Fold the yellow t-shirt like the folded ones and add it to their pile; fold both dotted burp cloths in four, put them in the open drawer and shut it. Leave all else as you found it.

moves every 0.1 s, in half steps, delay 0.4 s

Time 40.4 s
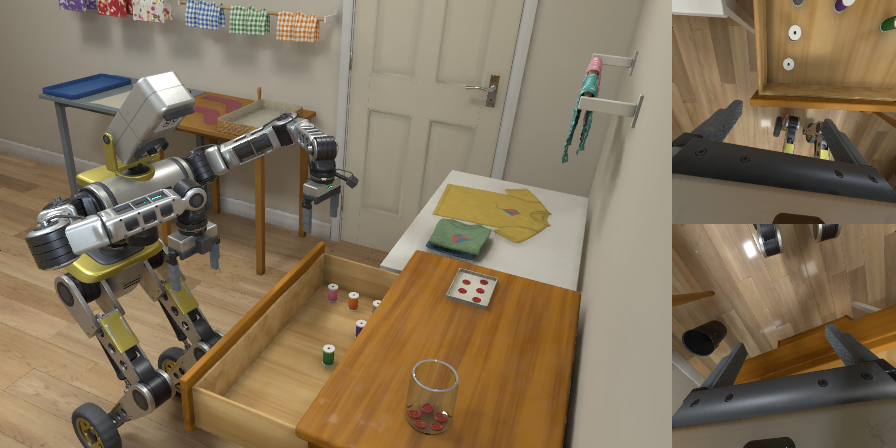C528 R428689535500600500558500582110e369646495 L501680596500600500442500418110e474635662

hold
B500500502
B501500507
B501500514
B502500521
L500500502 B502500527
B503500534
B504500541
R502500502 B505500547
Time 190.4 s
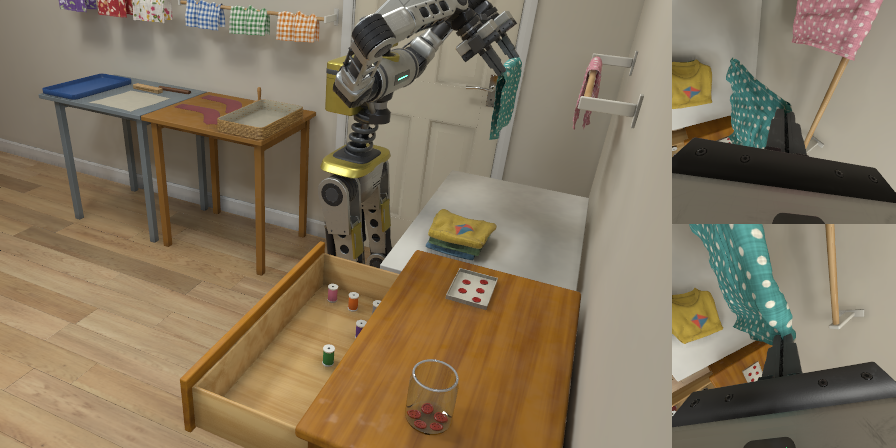C528 R618580633567571477564430469002e527555601 L641579682560570462564429469002e620545774

hold
hold
hold
hold
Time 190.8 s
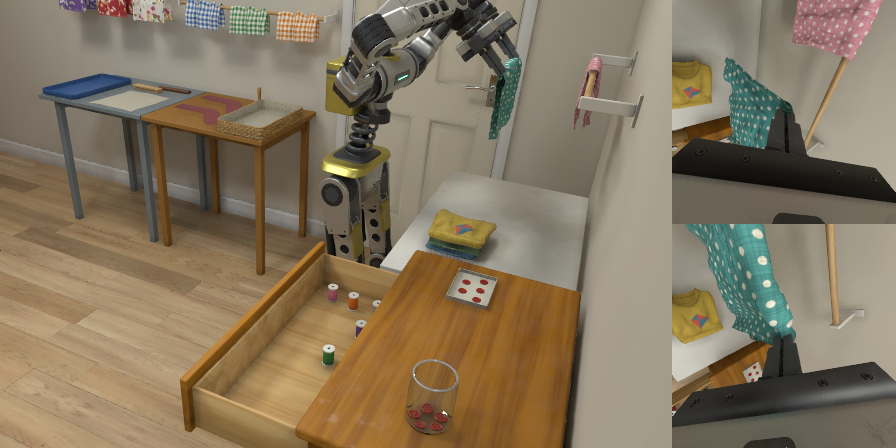C528 R618580633567571477564430469002e527555601 L641579682560570462564429469002e620545774

hold
hold
hold
hold
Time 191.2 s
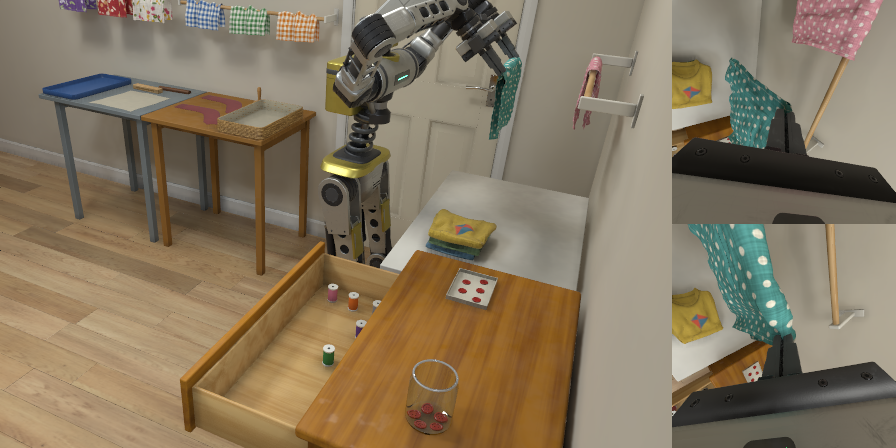C528 R618580633567571477564430469002e527555601 L641579682560570462564429469002e620545774

hold
hold
hold
hold
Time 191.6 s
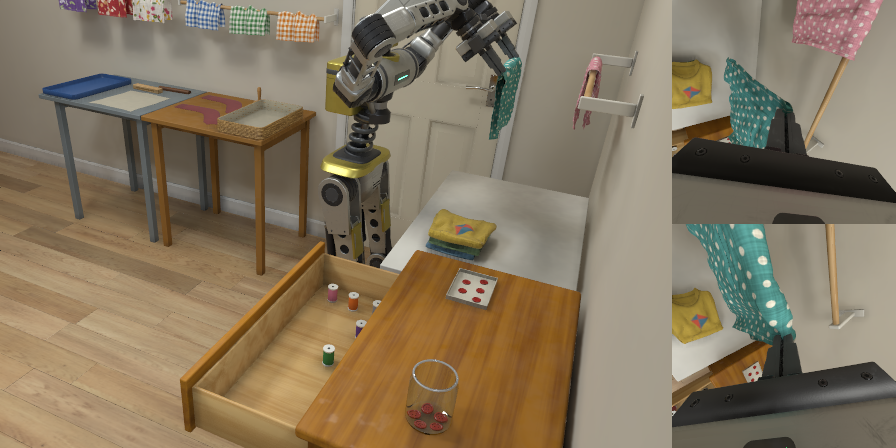C528 R618580633567571477564430469002e527555601 L641579682560570462564429469002e620545774

R500502500
R500508500e498508498 L500508500e500506498
R500520500e498520498 L500520500e500518498
R500532500e498534498 L500532500e500532498
R500542500e500542498 L500542500e500540498
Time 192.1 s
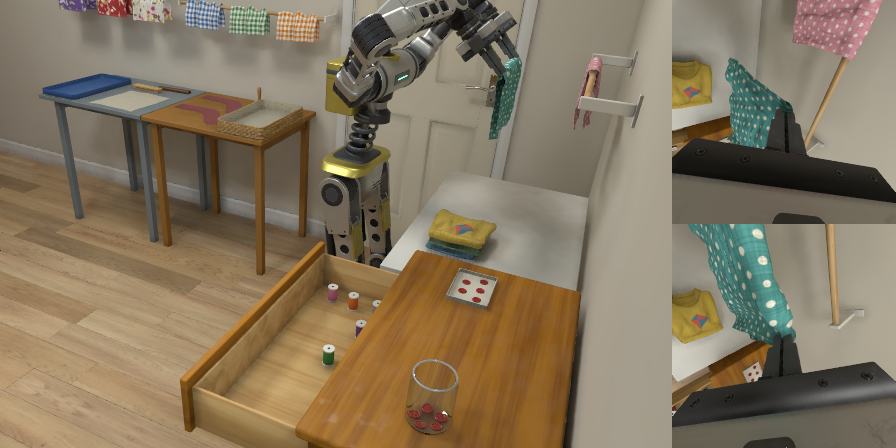C528 R618580633567571477564430469002e527555601 L641579682560570462564429469002e620545774

R500552500e499546496 L500552500e502544500
R500552500e499546496 L500552500e502544500
R500546500e498544498 L500546500e502542498
R500540500e498542500 L500542500e500542498
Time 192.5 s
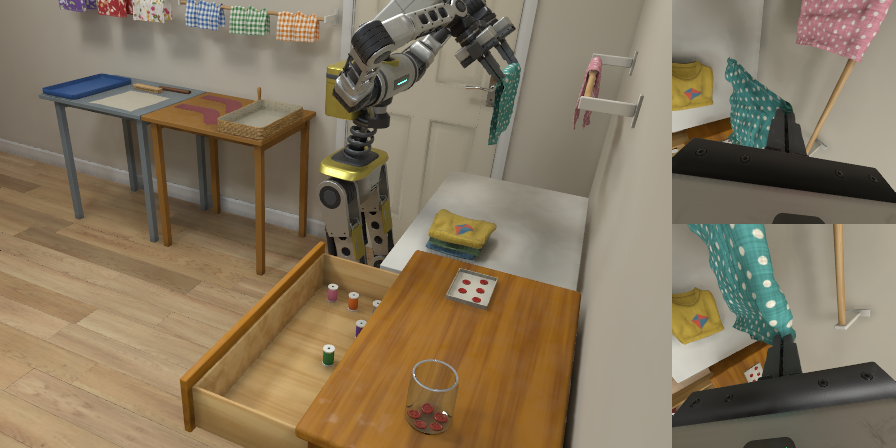C528 R618586633567571477564430469002e527561601 L641586682560570462564429469002e621551774

R500540500e498542500 L500540500e500542498
R500542500e500544500 L500542500e500542498
R500542502e500544500 L500542500e500542500
R500542502e500544500 L500542500e500542498
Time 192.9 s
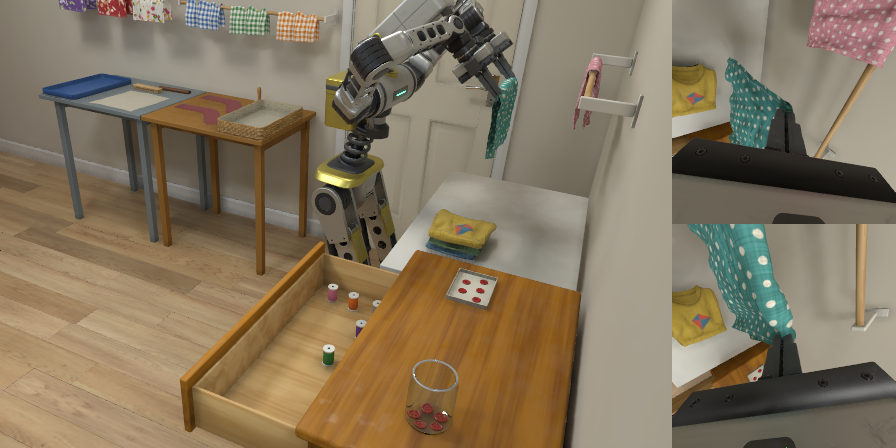C528 R618596633567571477564430469002e527571600 L641596681560570462564429469002e621560773

R500542500e498542500 L500540500e500542498
R500542500e498542500 L500540500e500542498
R500542500e498544498 L500542500e500542500
R500542500e500544498 L500542500e500542500
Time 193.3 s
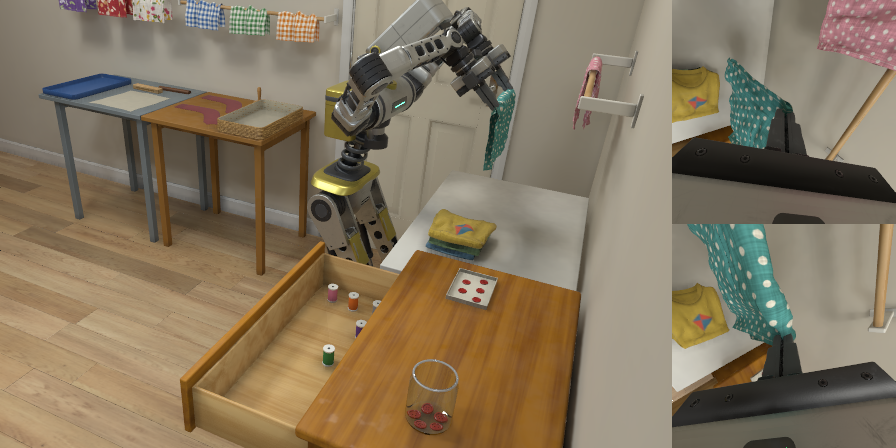C528 R618606634567571477564430469002e527580600 L641605681560570462564429469002e621570773

R500540500e498542500 L500540500e500540500
R500534500e498540502 L500534500e498540498
R500522500e498532502 L500522500e496532499
L500510500e498516498
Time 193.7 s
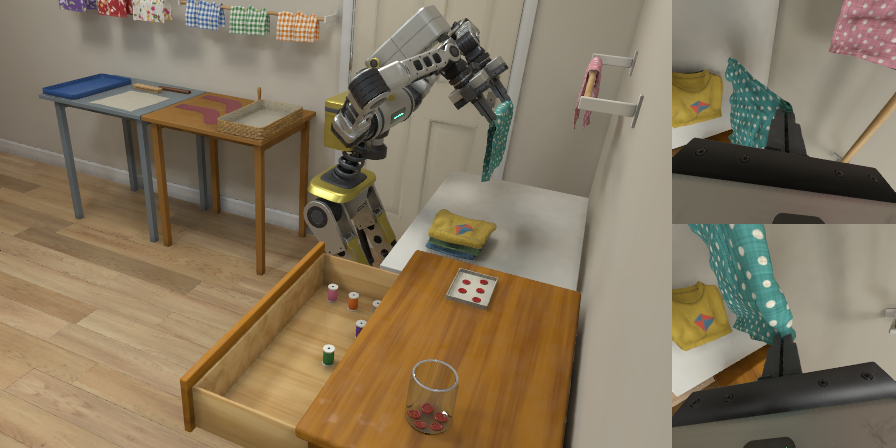C528 R618615633567571477564430469002e527589600 L641614681560570462564429469002e621579773

hold
hold
hold
hold
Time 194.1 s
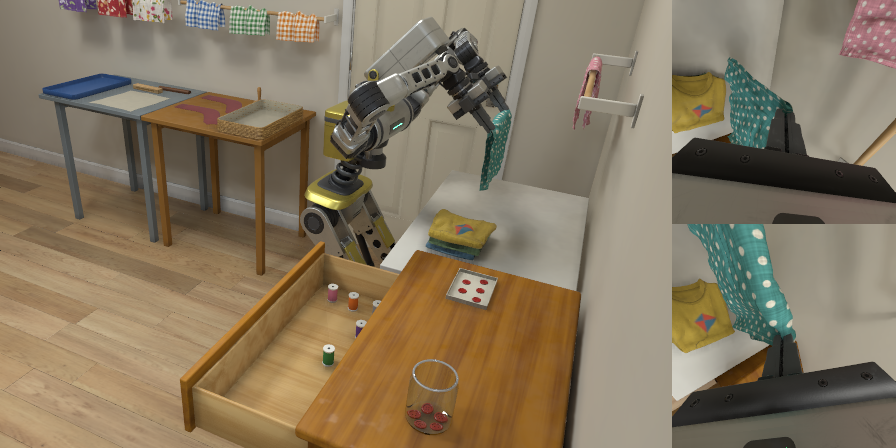C528 R618620633567571477564430469002e527595601 L641619681560571462564429469002e620585773

R500502500
B499500500
B491500500
B476500500
R497498503500500498500 B460500499
L493496504 B449500499
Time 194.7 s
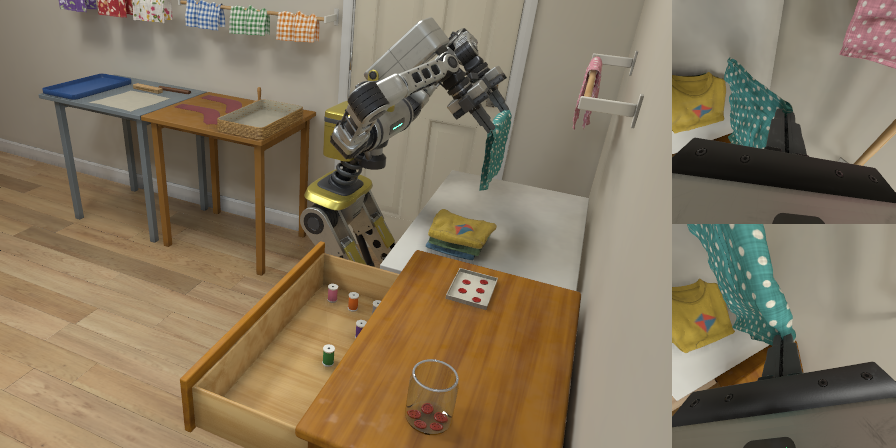C528 R618620633567571477564430469002e527595601 L641619681560570462564429469002e620585774

R496498501 B447500499
B454500500
B467500500
B484500500
